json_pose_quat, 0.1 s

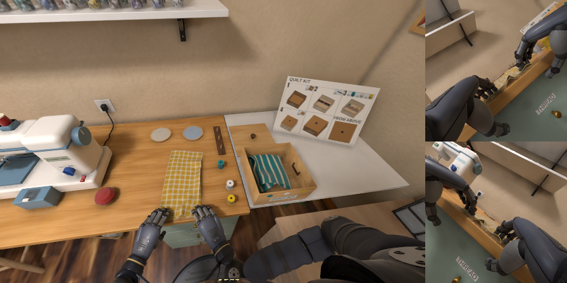R 326 15 -11, 64 28 -72, 66 29 69, 51, tips 15 17 124, 21 83 126, 4 83 125, -13 78 122, -28 80 110. L 331 146 -18, 63 -28 -72, -66 29 -69, 73, tips 15 -4 124, 21 -92 125, 4 -91 125, -13 -88 122, -28 -89 109. Base. Head -8 48. Camera 128 -12 657, 66 -9 -74, -14 -99 0
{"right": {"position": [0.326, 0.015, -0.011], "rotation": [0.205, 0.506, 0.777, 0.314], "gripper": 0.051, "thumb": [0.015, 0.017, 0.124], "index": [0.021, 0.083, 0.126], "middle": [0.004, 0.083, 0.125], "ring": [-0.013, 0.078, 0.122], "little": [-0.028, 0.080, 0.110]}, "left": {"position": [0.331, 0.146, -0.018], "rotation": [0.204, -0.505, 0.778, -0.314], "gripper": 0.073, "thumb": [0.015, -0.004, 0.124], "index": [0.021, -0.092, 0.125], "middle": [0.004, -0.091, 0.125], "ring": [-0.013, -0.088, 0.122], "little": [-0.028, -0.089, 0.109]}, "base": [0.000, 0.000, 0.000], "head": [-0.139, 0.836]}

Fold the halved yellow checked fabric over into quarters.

{"right": {"position": [0.324, 0.017, -0.011], "gripper": 0.045, "thumb": [0.015, 0.019, 0.124], "index": [0.021, 0.079, 0.125], "middle": [0.004, 0.078, 0.125], "ring": [-0.013, 0.075, 0.122], "little": [-0.028, 0.077, 0.110]}, "left": {"position": [0.329, 0.147, -0.016], "rotation": [0.204, -0.505, 0.778, -0.313], "gripper": 0.063, "thumb": [0.015, -0.009, 0.124], "index": [0.021, -0.085, 0.125], "middle": [0.004, -0.084, 0.125], "ring": [-0.013, -0.084, 0.122], "little": [-0.028, -0.085, 0.109]}}
